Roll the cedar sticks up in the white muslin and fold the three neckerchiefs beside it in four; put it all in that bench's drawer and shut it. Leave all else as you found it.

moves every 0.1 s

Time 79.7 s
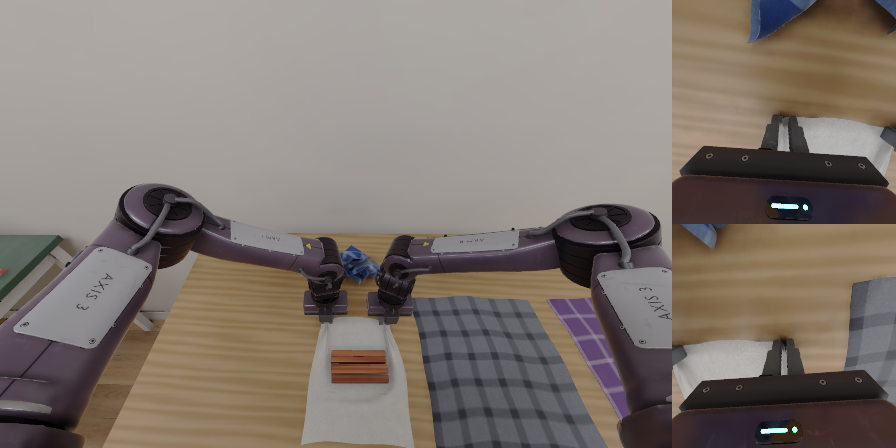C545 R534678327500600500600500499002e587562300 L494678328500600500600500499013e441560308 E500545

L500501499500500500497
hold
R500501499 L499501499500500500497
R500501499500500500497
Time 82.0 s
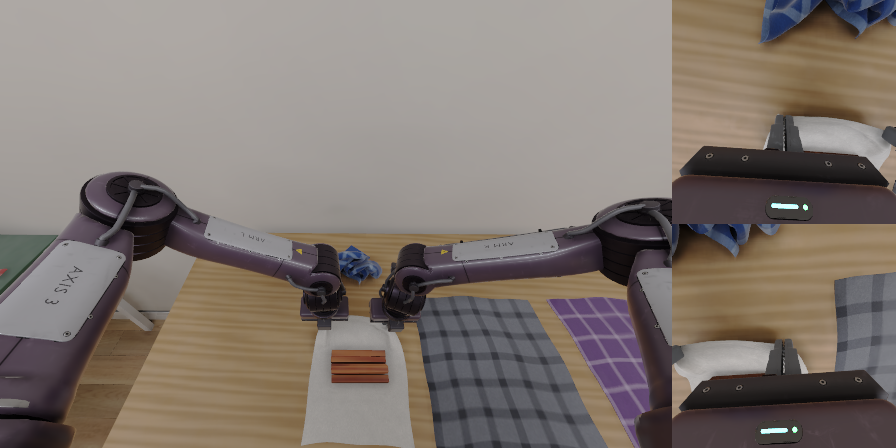C545 R534667323500598521600500499002e594556297 L494667324501598520600500499002e434555308 E500545

R499489490509500500500 L499489490509500500500
R499490489509500500500 L499490489509500500500
R500491487509500500500 L499491487510500500500
R500491486509500500500 L500491486510500500500
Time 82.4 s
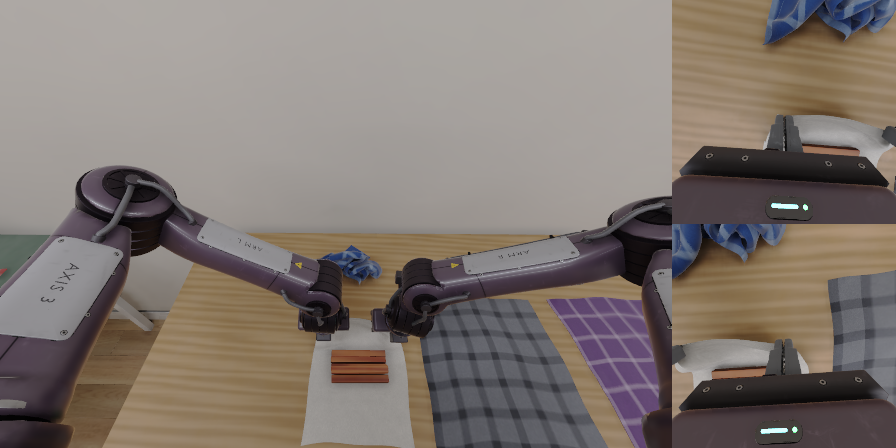C545 R534663318500594534600500499002e597555295 L494663319501594534600499499002e435553308 E500545

R499492485510500500500 L500492485509500501500
R499494484509500499500 L500494484509500501500
R500495483509500499500e500511499 L499495483509500500500
R499496483509500500500e505516496 L499496483509500500500
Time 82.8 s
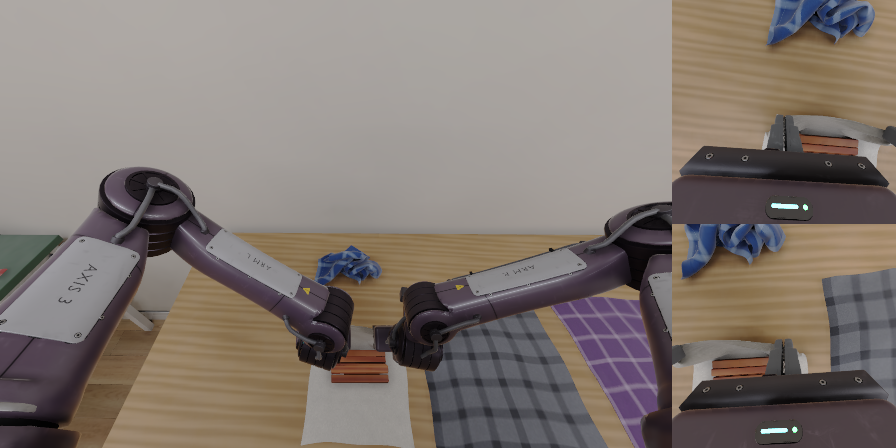C545 R534660312501588547600500499002e598558295 L494660313501588547600500499002e441554308 E500545

R499497485508500500500e503515496 L500497485508500500500e524505500
R500497489506500500500 L500497488506500500500e522500498
R499498493 L499498494
hold
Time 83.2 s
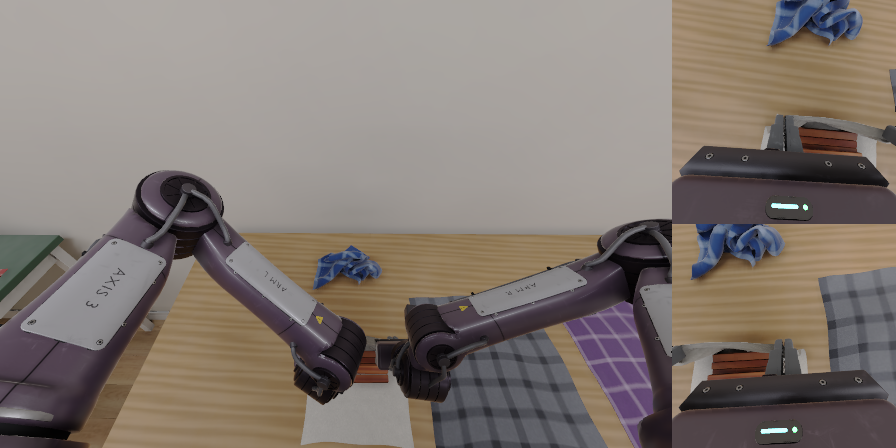C545 R534659307500584554600500499002e598563294 L494659308501584555600500499002e448555309 E500545

hold
hold
hold
L500499498
